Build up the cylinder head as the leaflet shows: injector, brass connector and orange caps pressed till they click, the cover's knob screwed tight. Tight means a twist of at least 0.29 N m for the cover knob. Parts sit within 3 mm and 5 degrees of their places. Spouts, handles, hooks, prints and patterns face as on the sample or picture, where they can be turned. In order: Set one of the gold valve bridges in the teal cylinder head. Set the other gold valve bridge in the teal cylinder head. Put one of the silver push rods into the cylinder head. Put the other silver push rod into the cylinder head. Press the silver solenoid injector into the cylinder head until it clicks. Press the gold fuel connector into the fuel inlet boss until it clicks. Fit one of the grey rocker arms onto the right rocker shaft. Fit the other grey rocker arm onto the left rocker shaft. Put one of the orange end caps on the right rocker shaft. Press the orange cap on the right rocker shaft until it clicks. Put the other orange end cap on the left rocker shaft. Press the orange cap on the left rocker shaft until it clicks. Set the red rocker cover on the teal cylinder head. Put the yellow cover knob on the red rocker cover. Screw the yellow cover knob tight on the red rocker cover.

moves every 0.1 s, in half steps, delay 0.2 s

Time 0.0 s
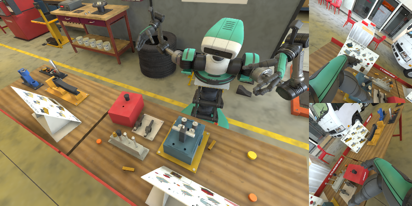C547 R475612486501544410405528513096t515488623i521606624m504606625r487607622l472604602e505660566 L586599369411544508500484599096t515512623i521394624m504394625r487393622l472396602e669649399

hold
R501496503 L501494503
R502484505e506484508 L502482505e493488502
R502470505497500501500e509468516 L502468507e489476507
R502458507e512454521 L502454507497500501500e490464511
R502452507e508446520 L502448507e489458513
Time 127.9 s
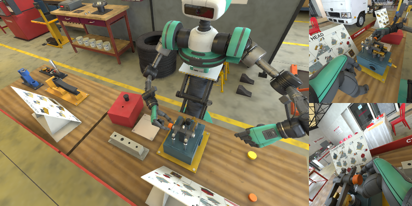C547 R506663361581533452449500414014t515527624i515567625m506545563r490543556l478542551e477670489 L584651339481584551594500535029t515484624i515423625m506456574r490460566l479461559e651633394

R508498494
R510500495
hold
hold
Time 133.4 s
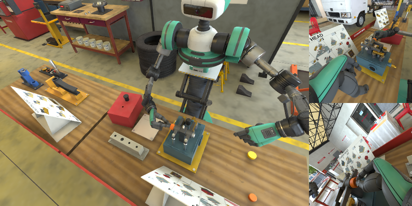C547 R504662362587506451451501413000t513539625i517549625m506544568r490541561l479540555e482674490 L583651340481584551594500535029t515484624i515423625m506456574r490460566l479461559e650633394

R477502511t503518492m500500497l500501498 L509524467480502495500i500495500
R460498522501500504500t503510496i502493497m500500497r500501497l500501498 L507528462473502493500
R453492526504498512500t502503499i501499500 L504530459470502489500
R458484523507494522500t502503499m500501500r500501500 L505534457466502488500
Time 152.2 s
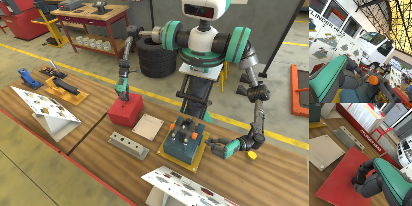C547 R437675431501600499466500406020t516528624i525563625m505564625r490540562l479539556e450614539 L548664336412515545547526584000t513458623i518447625m507456568r490458560l478460555e638666410

R519442488l500500498
R538428475497502501500
R558418461t502521493i497485495m499486494r500501497l500501498
R568420452497504501500t502519494i497486495m499487494l500501498e485560448
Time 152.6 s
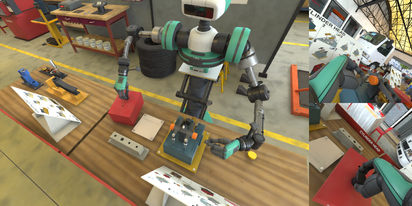C547 R439668429501600500466500406022t515529624i524564626m506566626r490540559l479540554e450615537 L547664336412515545547526584000t513458623i518447625m507456568r490458560l478460555e638666410

R574428448497504501500t502517495i498487496m500488495
R576430448497504501500t503516495i498488496r500501499l500501499
R575430450497504501500t503518495i498487496
R577430451497504501500t503519494m499487494r500502499
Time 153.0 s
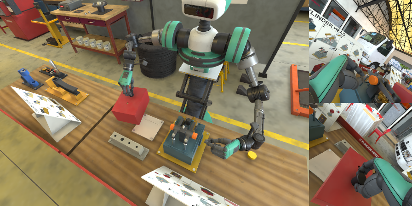C547 R453652420500600499464499407022t515528624i524564626m506566626r490541557l478541551e447628522 L548664336412515545547526584000t513458623i518447625m507456568r490458560l478460555e638666410

R577430451496504501500t503523493i497485495m499485493
R575430450496504501500t503524492i497484495
R573430449497504501500t503525492m500485493
R575430450497504501500e519472392
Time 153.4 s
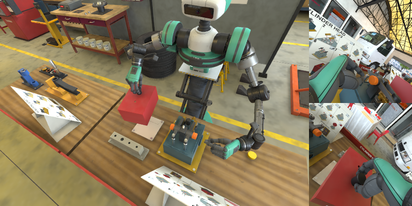C547 R467640410500600498461498408022t515528624i524564626m506565626r490543556l478542551e447633504 L548664336412515544547526584000t513458623i518447625m507456568r490458560l478460555e638666410

R577430451e517446409
R577430451496504501500t503522493i497485495m499486493r499500500e517422423
R575430450496504501500t503520494i497486495m499487494e519408435
R575432450496504501500t503519494i497487495e528408438
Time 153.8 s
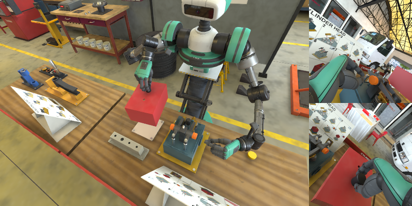C547 R483627400499600497459497409022t515528624i525564626m507565626r490543556l478542551e451627481 L548664336412515544547526584000t513458623i518447625m507456568r490458560l478460555e638666410

R577434449495504502500t503518495i498487496e538410441
R580438448495504502500m500488495e548418443
R583444446496504501500t503519494m500487494e559432440
R583450445496506501500e566434445
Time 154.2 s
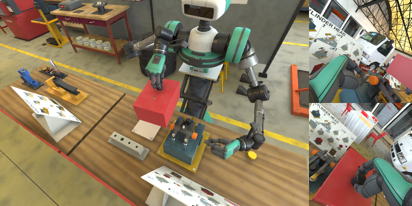C547 R499614389498600496456496410022t515528624i524564626m506565626r490543556l478542551e457608467 L548664336412515545547526584000t513458623i518447625m507456568r490458560l478460555e638666410

R586464443496506501500e576438448
R588474444493504502500e573442460
R581496450493504502500e571464461
R566514458496504501500e558488468
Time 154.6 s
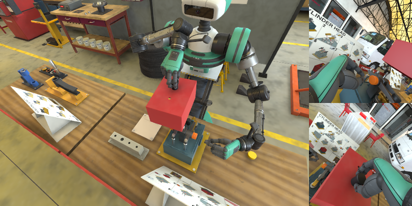C547 R520605375498600496452495412022t516528624i525564626m507565626r490543556l478542551e476590452 L548664336412515544547526584000t513458623i518447625m507456568r490458560l478460555e638666410

R540526472e533506478
R514530490e505512493
R499518502
R498502506
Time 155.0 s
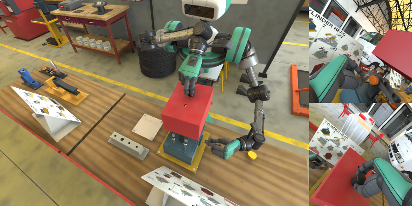C547 R532610367497600494451494413022t516528624i525564626m507565626r490543556l478542551e484590447 L548664336412515545547526584000t513458623i518447625m507456568r490458560l478460555e638666410

Rt502520494i497486495
R502492501497500501500
R502494501
R501494503497500501500 Lt501497499
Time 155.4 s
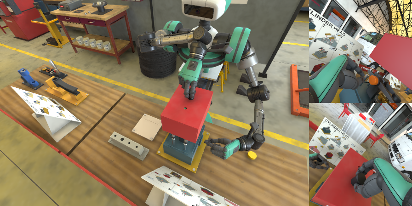C547 R532612367497600494451493413022t516528624i525564626m507565626r490543556l478542551e483591447 L548664336412515545547526584000t513458623i518447625m507456568r490458560l478460555e638666410

R501504504494502504500
R501516504493502508500t503521494m499486493
R503532503493502508500
R504542501
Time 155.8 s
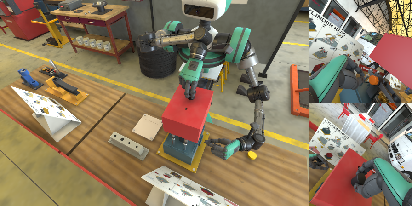C547 R532613367495600492450491414022t515527624i525564626m507565626r490543556l478542551e483592447 L548664336412515545547526584000t513458623i518447625m507456568r490458560l478460555e638666410

R502548501
R499548502
R499548502
R499548502e491518501
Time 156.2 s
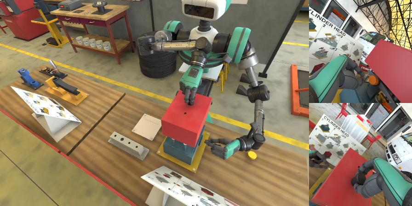C547 R532623367493599490450488414022t515527624i525563626m506565626r490543556l478542551e481597447 L548664336412515545547526584000t513458623i518447625m507456568r490458560l478460555e638666410

R501548503e494518500
R501548503e494520500
R501540503e496518499
R501530503e496514501
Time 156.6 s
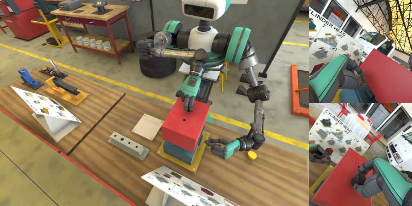C547 R532635367493599490450488414022t515527624i525563626m506565626r490543556l478542551e480602447 L548664336412515545547526584000t513458623i518447625m507456568r490458560l478460555e638666410

R501514503e501508498
R501500503e500502500
Re500498500
hold
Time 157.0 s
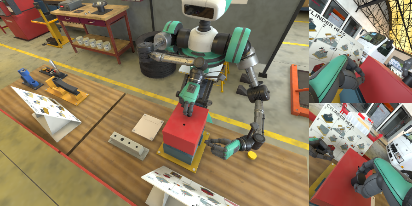C547 R532642367493599490450488414022t515527624i525563626m506565626r490543556l478542551e479604446 L548664336412515545547526584000t513458623i518447625m507456568r490458560l478460555e638666410

hold
hold
hold
hold
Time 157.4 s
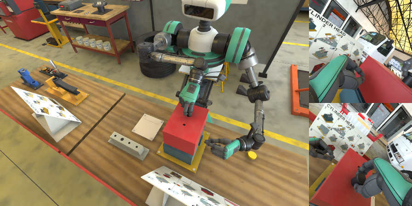C547 R532642367493599490450488414022t515527624i525563626m506565626r490543556l478542551e479604446 L548664336412515545547526584000t513458623i518447625m507456568r490458560l478460555e638666410

R501492503
hold
R501492503
Lt501496499
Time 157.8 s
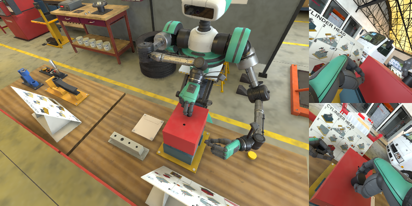C547 R532642367493599490450488414022t515527624i525563626m506565626r490543556l478542551e479604446 L548664336412515545547526584000t513458623i518447625m507456568r490458560l478460555e638666410

hold
R499494502499502502500
R499500504
R501504504500502500500
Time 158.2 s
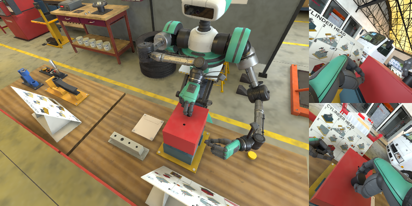C547 R532641367493599490450488414022t515527624i525563626m506565626r490543556l478542551e479604446 L548664336412515545547526584000t513458624i518447625m507456568r490458560l478460555e638666410

R501508503498502499500
R501506503
R501506503t504522494i497486495
R501506503
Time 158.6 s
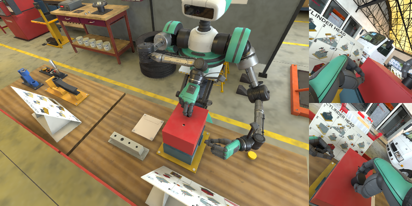C547 R532644367493599491448489415022t515527624i525563626m506565626r490543556l478542551e479605446 L548664336412515545547526584000t513458624i518447625m507456568r490458560l478460555e638666410

R499508502 Lt501497499
R499506502
R499506502t503520494
R501506503
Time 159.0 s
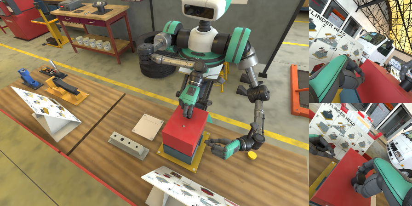C547 R532646367493599491448489415022t516527624i524564626m506564626r490543556l478542551e479607446 L548664336412515545547526584000t513458624i518447625m507456568r490458560l478460555e638666410

Rt503519495i497487496m500488494
hold
hold
R499494502
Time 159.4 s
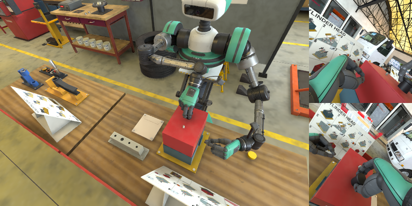C547 R532647367493599491448489415022t516527624i524564626m507565626r490543556l478542551e479607446 L548664336412515545547526584000t513458624i518447625m507456568r490458560l478460555e638666410

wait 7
R499498502500500500500t502514496i498490496m499490495
R501500503t501505499i499497499m500497499
R501502503t500499500i500501500m500501500
Rt500499500i500501500m501501500
Rt500498500i500502500m500502500
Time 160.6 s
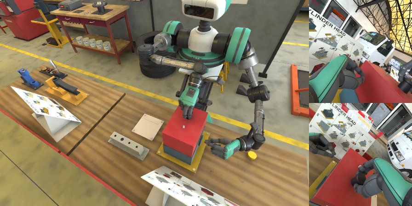C547 R532647367494599491448489415023t515527624i524564626m506565626r490543556l478542551e479607446 L548664336412515545547526584000t513458624i518447625m507456568r490458560l478460555e638666410

Rt500497500i500502500m500502499
Rt500494500i499507499m500506499r500499501l500499501
Rt500490500i499513499m500512499r500499502l500500503
Rt500493500i500510499m500509500r500498506l500499503
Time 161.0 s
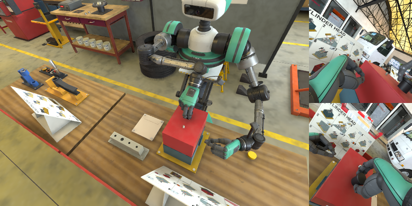C547 R532648367493599491448489415028t515524624i524567626m506568626r490543556l478542551e479607446 L548664336412515545547526584000t513458624i518447625m507456568r490458560l478460555e638666410

Ri500505500m500505500r500499504l501498506
Rr501497504
Rm500499500r501498503l500500503
Rr500499503l501500502
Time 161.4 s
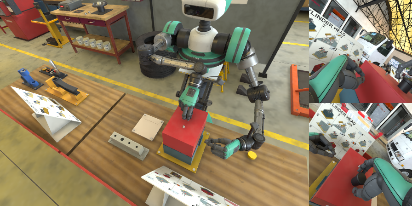C547 R532648367493599491448489415046t515517624i524578625m506578625r490541561l478540556e479607446 L548664336412515545547526584000t513458624i518447625m507456568r490458560l478460555e638666410

hold
Rr500501503
Rr500501502l500500501
hold
hold
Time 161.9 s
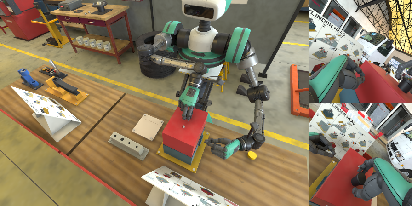C547 R532648367493599491448489415046t515516624i524577625m506577625r490540566l479539559e479607446 L548664336412515545547526584000t513458624i518447625m507456568r490458560l478460555e638666410

hold
R500500500
hold
hold
R500500500
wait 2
Lt501498500i500499501m500500501
Lt501510502i499485503m499501511r500500501
Lt499527503i500468503m498494534r500500502l501500501
Lt500548501i505455499m499458554r500502503l501501502
Lt501541499m500444545r500501504l501502503
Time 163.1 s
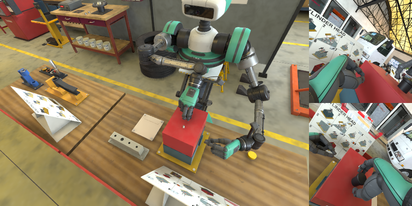C547 R532648367493599491448489415046t515516624i524577625m506577625r490540566l479539559e479608446 L548664336412515545547526584000t514461625i517439627m506457574r490458561l478460555e638666410

Lt502529497i506480496m499449524r500502503
Lt501515497i503489497m503470504r500500502l500500502
Lm501486500r500500502
hold
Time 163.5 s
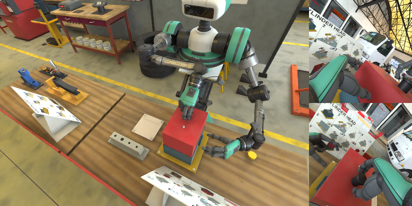C547 R532648367493599491448489415046t515516624i524577625m506577625r490540566l479539559e479608446 L548664336412515545547526584091t515507625i523399626m505403626r490460565l479462558e638666410

Li499500500l500500501
Li500501500m500499499
R500490500 L504500499498502499500t500490501i500506501m500505499
R500474500 L513502500493506495500t500484501i500511501m500511499
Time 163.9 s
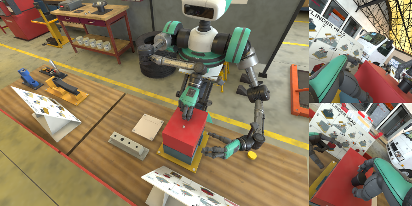C547 R532648367493599491448489415046t515516624i524577625m506577625r490540566l479539559e479608446 L548664336412515545547526584096t515513623i523394624m506394626r490460566l479461559e638666410

R489460507497502497500 L526504499486510491500t500485501i500515501m500512500
R474452519495504490500 L535508497481514487500t500494500m500512500
R453456532491508482500 L541510498476516485500t500497500i500505500m500506500
R433470544488510474500e423510562 L542512500472520484500t500498500i500499500m501500500
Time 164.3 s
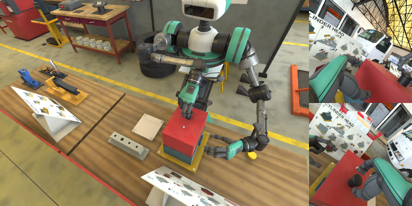C547 R530641369497599489447489416046t515516624i524577625m506577625r490540566l479539559e476606448 L553665336416524549554531579075t515497624i524409625m506406625r490460566l479461559e639664407

R423482551485510471500e412520581 L545512499472520484500i500501500m500502500
R422486553483510469500e417526591 L547514500473520482500
R423486551485510469500 L549514500473520482500m500503500
R424484552485512469500 L549512500473520482500
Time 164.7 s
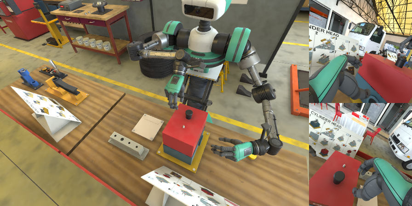C547 R515636378515596478439492421046t515516624i524577625m506577625r490540566l479539559e459609464 L563669336427544553568538563071t515495624i524410625m506410625r490460566l479461559e641659403

R428484549485510471500 L547512500473520482500
R433486546486510474500 L547514500473522482500
R444490538490508480500 L547514500472522484500
R461494526493506485500 L547514500472520484500
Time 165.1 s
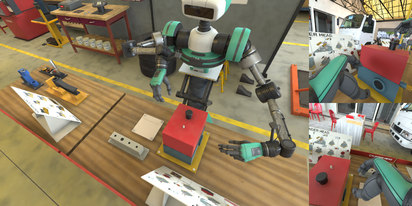C547 R500632388533588465432497427046t515516624i524577625m506577625r490540566l479539559e447615486 L573673336442563551581539544070t515495624i524411625m506411625r490460566l479461559e642653399

R478496514497502490500 L547514500473520482500
R492498506499500496500 L549514500473520482500
L546514501473520482500
L545514503473520482500
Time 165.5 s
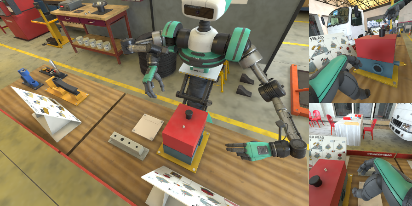C547 R495631392539584462430500429046t515516624i524577625m506577625r490540566l479539559e445617495 L584677335458580544591535523070t515495624i524411625m506411625r490460566l479461559e645649398

L545514503472520484500
L546514501472520484500
L546514501473520482500
L547516504473520482500e530480511
